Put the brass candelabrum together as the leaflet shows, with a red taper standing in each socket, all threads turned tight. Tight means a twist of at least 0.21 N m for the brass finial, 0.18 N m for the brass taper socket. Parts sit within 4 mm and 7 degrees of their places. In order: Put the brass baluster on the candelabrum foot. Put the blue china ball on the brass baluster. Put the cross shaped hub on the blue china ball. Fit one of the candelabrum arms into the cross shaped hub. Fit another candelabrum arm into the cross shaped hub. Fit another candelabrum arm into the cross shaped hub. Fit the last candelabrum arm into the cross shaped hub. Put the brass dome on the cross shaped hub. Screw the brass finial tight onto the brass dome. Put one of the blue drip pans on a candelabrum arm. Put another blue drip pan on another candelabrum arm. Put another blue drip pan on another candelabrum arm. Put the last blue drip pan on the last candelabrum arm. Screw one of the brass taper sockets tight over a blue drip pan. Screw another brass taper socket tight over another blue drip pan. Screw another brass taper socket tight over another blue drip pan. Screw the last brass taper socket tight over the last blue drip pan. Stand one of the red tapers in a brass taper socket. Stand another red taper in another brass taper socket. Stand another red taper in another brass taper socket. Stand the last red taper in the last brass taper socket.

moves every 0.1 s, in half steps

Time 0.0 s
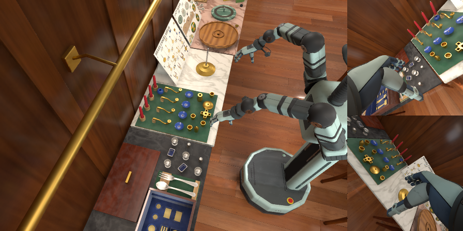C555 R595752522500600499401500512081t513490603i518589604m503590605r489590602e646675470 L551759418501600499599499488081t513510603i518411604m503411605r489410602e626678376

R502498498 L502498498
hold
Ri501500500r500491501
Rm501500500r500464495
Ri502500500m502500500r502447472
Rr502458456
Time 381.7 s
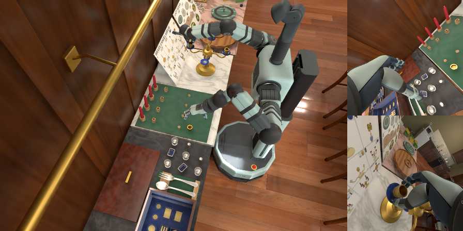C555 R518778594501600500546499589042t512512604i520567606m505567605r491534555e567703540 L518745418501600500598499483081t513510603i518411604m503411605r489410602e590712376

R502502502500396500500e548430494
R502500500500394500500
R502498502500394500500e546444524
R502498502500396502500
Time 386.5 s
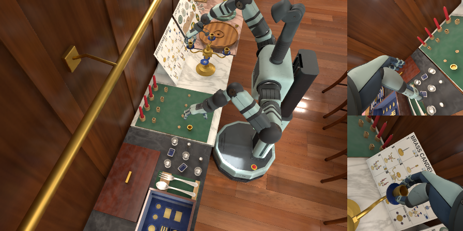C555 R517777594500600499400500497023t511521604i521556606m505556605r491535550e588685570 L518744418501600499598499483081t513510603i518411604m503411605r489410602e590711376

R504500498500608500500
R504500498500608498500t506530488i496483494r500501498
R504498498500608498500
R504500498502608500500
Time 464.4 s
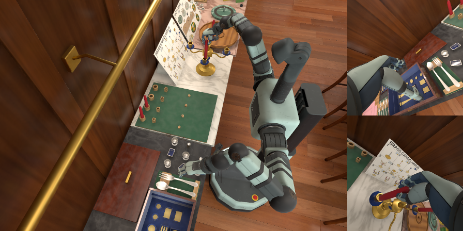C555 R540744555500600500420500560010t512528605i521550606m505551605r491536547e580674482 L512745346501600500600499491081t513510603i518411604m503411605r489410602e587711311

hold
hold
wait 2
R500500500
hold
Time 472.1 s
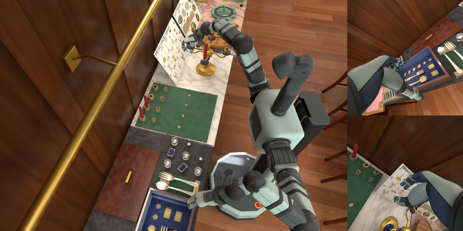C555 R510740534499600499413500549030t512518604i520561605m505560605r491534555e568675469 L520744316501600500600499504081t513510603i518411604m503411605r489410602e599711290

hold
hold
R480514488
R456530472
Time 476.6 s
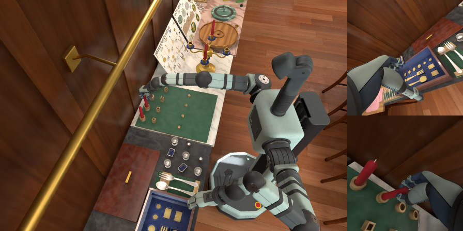C555 R443801491501600499410501544012t513527605i520551605m505551606r491534555e530726464 L520744316501600500600499504081t513510603i518411604m503411605r489410602e599712290

Rt501511497i499496499
Rt500509498m500494498
R504500500i499495498r500500498
Rr500500498
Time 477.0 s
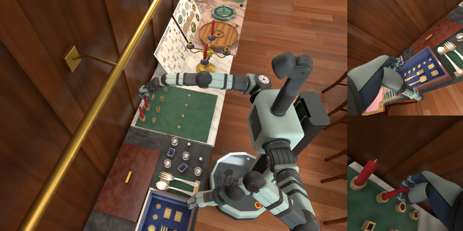C555 R443801490501600499410501544011t513527605i520551605m505550606r491534552e530726464 L520744316501600500600499504081t513510603i518411604m503411605r489410602e599711290

R504498500
Rt500510497r500500498
hold
hold
R502484502r500501498
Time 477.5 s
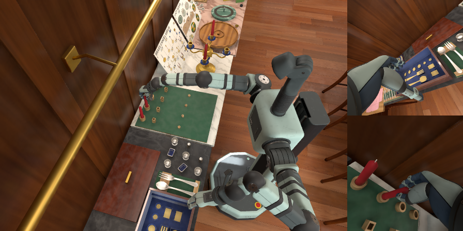C555 R443801490501600499410501544011t513527605i520551605m505550606r491534549e531726464 L520744316501600500600499504081t513510603i518411604m503411605r489410602e599712290

R502470502
R506454504
R512444510500502500500
R528436534r500501499e512456502
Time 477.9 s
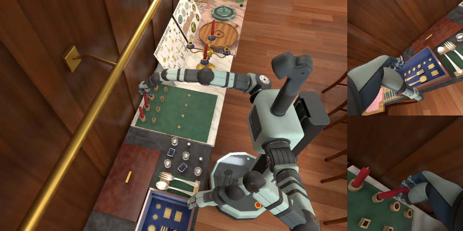C555 R444790492500600499411501545011t513527605i520551605m505550606r491535548e532720463 L520744316501600500600499504081t513510603i518411604m503411605r489410602e599711290

R546434562500502500500e516448508
R559436580500504500500
R567440587500504500500t500510497m500494497
R569444591500504498500
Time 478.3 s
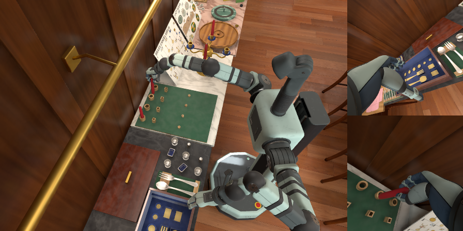C555 R456776509500600500412500547011t513527605i520551605m505550606r491536547e537707466 L520744316501600500600499504081t513510603i518411604m503411605r489410602e599711290

R569448591498504498500t500511496
R569450593498506500500t500512496
R569450593500506500500
R571452591
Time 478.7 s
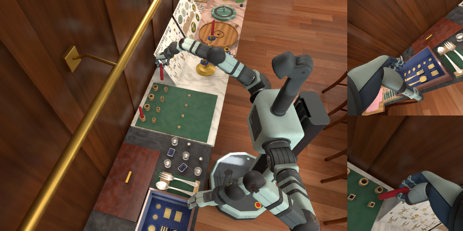C555 R471765530500600499414500551011t513527604i520551605m505550605r491536547e543697475 L520744316501600500600499504081t513510603i518411604m503411605r489410602e599711290

R571454593500504500500
R571456593500506498500
R571456593500506498500
R571456593500504500500
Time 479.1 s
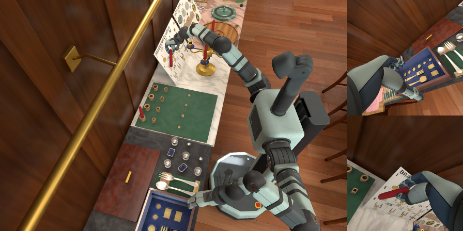C555 R485755551501600500416501554011t513527604i520551605m505550605r491536547e551692487 L520744316501600500600499504081t513510603i518411604m503411605r489410602e599711290

R571458593500504500500
R571460595500506500500
R573462595
R573466595500504500500
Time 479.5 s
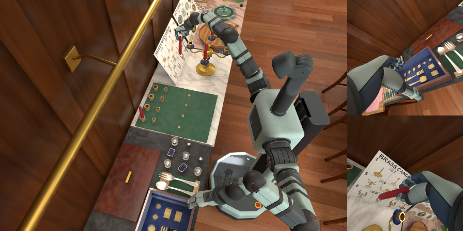C555 R500746572500600500417501556011t513527604i520551605m505550605r491536547e561692502 L520744316501600500600499504081t513510603i518411604m503411605r489410602e599711290

R573468593500506500500
R569474589
R561482582500504500500e547556574
R546496560e532550554 L502500498
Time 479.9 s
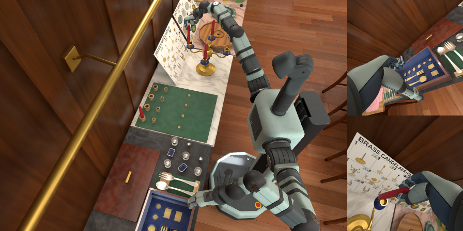C555 R514742591501600499420501559011t513527604i520551605m505550605r491536547e573700519 L520744316501600500600499504081t513510603i518411604m503411605r489410602e599711290

R530508536502502500500e516532530
R512506514e504516512
R504500500
hold
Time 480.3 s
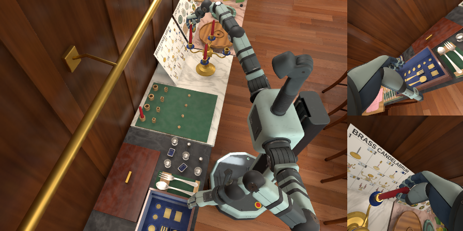C555 R516743595501600500420501560011t513527604i520551605m505550605r491536547e575704523 L520744316501600500600499504081t513510603i518411604m503411605r489410602e599711290

hold
hold
Rt500511497m499493497
hold
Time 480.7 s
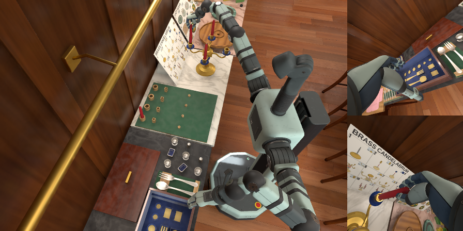C555 R516743595501600500420500560011t513527605i520551605m505550605r491536547e575704523 L520744316501600500600499504081t513510603i518411604m503411605r489410602e599711290

hold
R500496496
R500496494
hold
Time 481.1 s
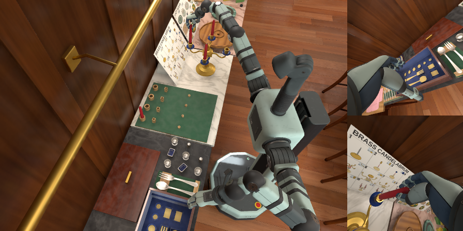C555 R516743594501600500420500560011t513527605i520551605m504550605r491536547e575704523 L520744316501600500600499504081t513510603i518411604m503411605r489410602e599711290

hold
hold
Rt500512496m500493496
R504504498i499495499
